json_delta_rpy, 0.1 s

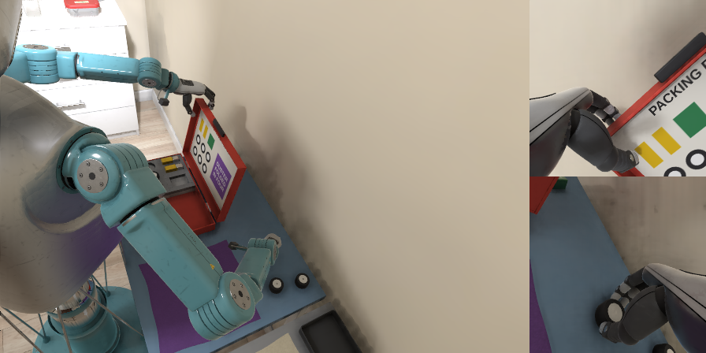R 305 -513 27, 0 0 -100, 98 -18 0, 34, tips 15 22 124, 22 71 125, 4 72 125. L 602 -125 265, 23 -21 -95, -71 64 -31, 50, tips 15 -14 124, 21 -79 125, 4 -80 125. Base. Camera -271 -560 986, 68 13 -72, 34 -93 16

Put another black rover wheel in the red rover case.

{"right": {"position": {"x": -1.3, "y": 4.8, "z": 6.9}, "rotation": {"roll": 0.1, "pitch": 0.2, "yaw": 0.2}, "grip": 0.20, "thumb": {"thumb_x": 0.3, "thumb_y": -1.8, "thumb_z": 0.4}}, "left": {"grip": 0.53}}
